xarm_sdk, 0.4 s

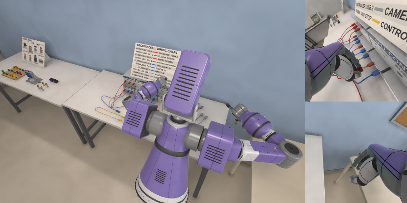R 467 -307 192, 7 6 -100, 78 -62 2, 25, tips 15 27 124, 24 67 125, 7 66 125, -10 41 66. L 544 385 125, 11 1 -99, 0 -100 -2, 8, tips 14 -36 124, 23 -57 125, 6 -59 125, -10 -43 56. Base. Camera -441 -140 1113, 64 34 -69, 44 -90 -3
right.set_servo_cartesian([466.7, -306.7, 192.2, 178.8, -5.2, 51.7])
right.set_gripper_position(222)
right.move_thumb(14.9, 26.6, 124.2)
right.move_index(23.5, 66.8, 125.5)
right.move_middle(6.6, 66.4, 125.0)
right.move_ring(-9.9, 40.5, 65.8)
left.set_servo_cartesian([544.1, 385.0, 125.4, -179.1, -6.4, -0.3])
left.set_gripper_position(68)
left.move_thumb(14.5, -35.6, 124.0)
left.move_index(23.4, -57.4, 125.2)
left.move_middle(5.7, -59.1, 124.6)
left.move_ring(-9.9, -43.2, 56.0)
base.move(0.0, 0.0, 0.0)

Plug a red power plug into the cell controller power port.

right.set_gripper_position(227)
right.move_thumb(15.1, 26.1, 124.2)
right.move_index(23.6, 66.3, 125.5)
left.set_servo_cartesian([577.0, 384.8, 125.3, -180.0, -6.4, 2.3])
left.set_gripper_position(0)
left.move_thumb(17.8, -56.5, 116.0)
left.move_index(21.8, -46.1, 121.2)
left.move_middle(5.3, -50.3, 120.6)
left.move_ring(-9.9, -43.2, 56.1)
base.move(-0.1, 0.2, 0.0)
